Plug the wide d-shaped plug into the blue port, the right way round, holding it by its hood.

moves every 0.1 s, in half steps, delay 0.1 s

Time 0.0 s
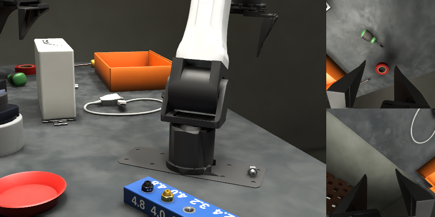C516 R540531459498600498407499536075 L402532513500600499407501536075

hold
R494500500501496501500
R489498500503490503500
R479500499504482504500
R469500497506472506497
R453500496506460508500
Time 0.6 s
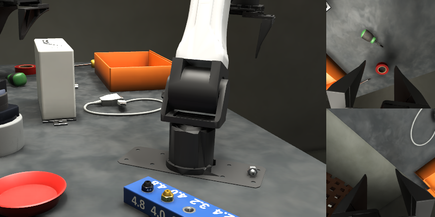C516 R538531459497600498405497530072 L402532513500600499407501536075

R442498499507448510500
R429500497510436513500
R421502497511428514496
R415506495513424516500
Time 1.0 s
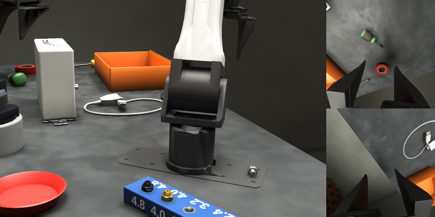C516 R528532459491600499400491499068 L402532513500600499407501536075

R412506495513420516500
R411508493513418518500
R411508493513418518495
R412512492514420517500
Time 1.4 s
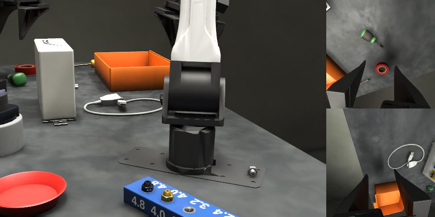C516 R514534458481598499413483453063 L402532513500600499407501536075

R414512493516420518500
R412514492517420520500
R412514492517420520496
R411514490517420520500
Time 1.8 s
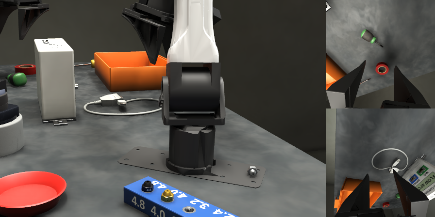C516 R500537457472596496447481418059 L402532513500600499407501536075

R409516492518420521500
R411522490517422523500
R411528490516422524496
R415528489514426523500
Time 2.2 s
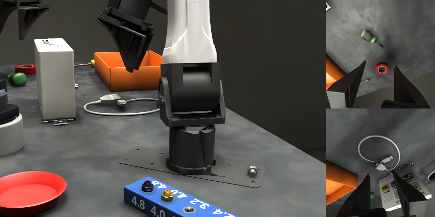C516 R485540456464593490492486401055 L402532513500600499407501536075

R419528490513430521500
R432534492510440518500
R443540492507450516500
R460542492506466511500
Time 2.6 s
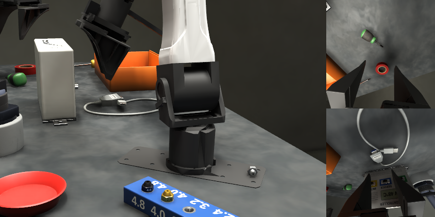C516 R472544455459589482532496405055 L402532513500600499407501536075

R477542494
R489536497
hold
hold
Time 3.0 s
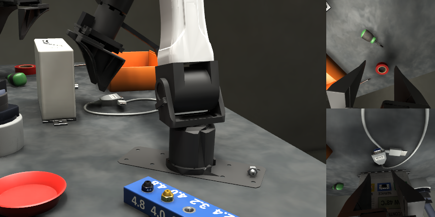C516 R469549455457588481541500409055 L402532513500600499407501536075

hold
hold
R510508501503498503495
R524510507507498504490
R531522508509496506500
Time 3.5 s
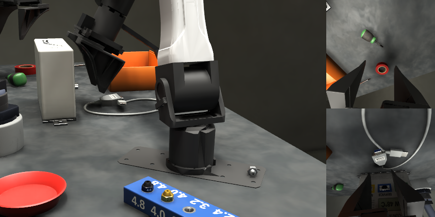C516 R469550455457588481542501409050 L402532513500600499407501536075

R533530510511498506500
R524536507509498506500
R513538501503498503500
R503528500
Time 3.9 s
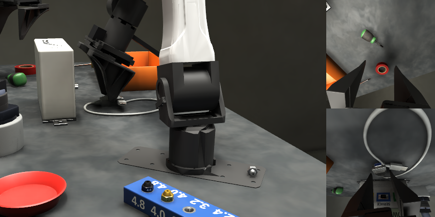C516 R475555456456588484543504410045 L402532513500600499407501536075

hold
hold
R501514499499500501460
R501514499499500501460
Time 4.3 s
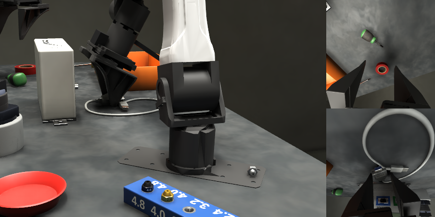C516 R475557457456588484543506410045 L402532513500600499407501536075

R501516499497500500460
hold
hold
R501514499500500500464
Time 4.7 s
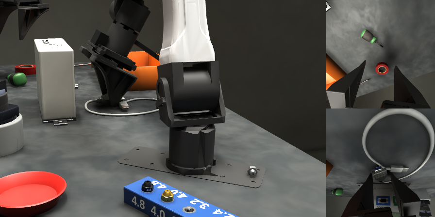C516 R475557456456588484543505410036 L402532513500600499407501536075

hold
hold
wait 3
R500490503
R501464504503502500500
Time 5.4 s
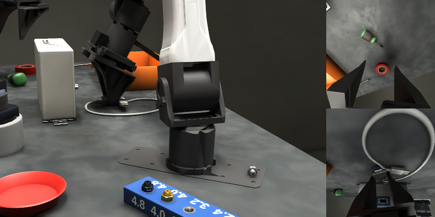C516 R475557456456588484543505410031 L402532513500600499407501536075

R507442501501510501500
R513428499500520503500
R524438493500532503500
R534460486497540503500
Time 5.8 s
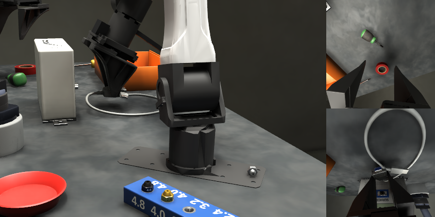C516 R477551455455588485537503407031 L402532513500600499407501536075

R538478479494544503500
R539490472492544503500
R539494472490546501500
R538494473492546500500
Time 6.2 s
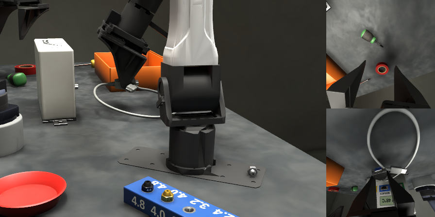C516 R483547452452588494513500401031 L402532513500600499407501536075

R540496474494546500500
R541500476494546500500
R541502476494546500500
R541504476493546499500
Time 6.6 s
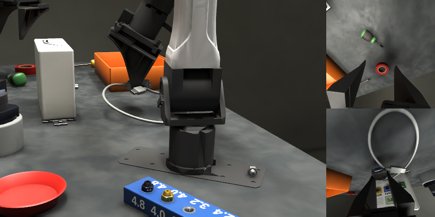C516 R490547448452588502486495401031 L402532513500600499407501536075

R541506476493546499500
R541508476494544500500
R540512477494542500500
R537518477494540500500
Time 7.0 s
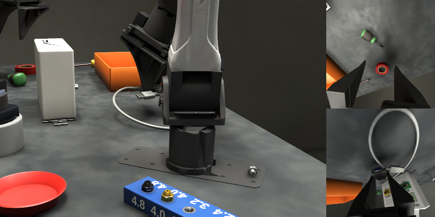C516 R496549444454588511461491408031 L402532513500600499407501536075

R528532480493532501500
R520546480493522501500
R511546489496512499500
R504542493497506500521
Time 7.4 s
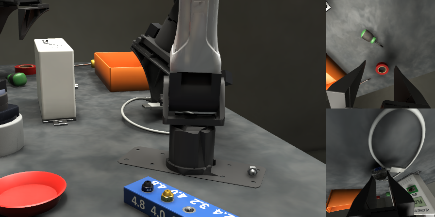C516 R500554441455588515446487417031 L402532513500600499407501536075

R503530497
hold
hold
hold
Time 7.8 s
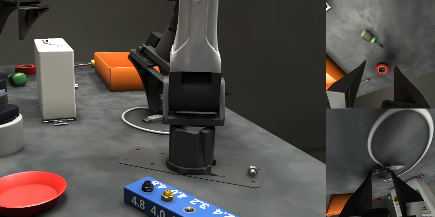C516 R501558441456588515446487417052 L402532513500600499407501536075

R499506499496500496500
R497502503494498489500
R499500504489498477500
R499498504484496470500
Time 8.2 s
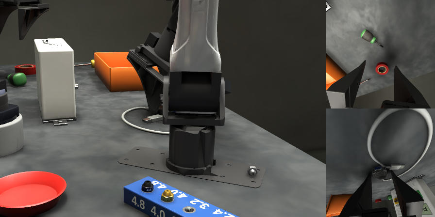C516 R500558441458590514446487417052 L402532513500600499407501536075

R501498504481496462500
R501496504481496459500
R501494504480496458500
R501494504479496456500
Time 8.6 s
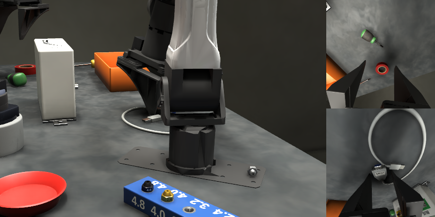C516 R501557441479598503445490417052 L402532513500600499407501536075

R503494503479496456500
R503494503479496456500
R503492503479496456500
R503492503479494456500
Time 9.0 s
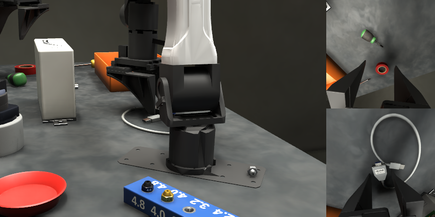C516 R501556441504599490446494416052 L402532513500600499407501536075

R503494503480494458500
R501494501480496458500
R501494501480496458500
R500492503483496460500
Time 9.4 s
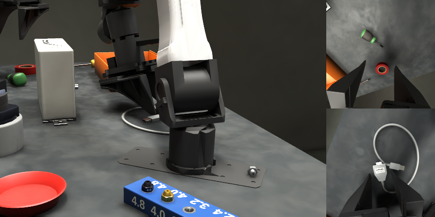C516 R502555441529593479447497415052 L402532513500600499407501536075

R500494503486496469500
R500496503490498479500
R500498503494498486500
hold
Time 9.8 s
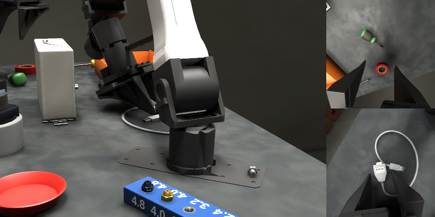C516 R502554441544585472448499414052 L402532513500600499407501536075

hold
hold
hold
R504502501497502497496
R508502500497504494493
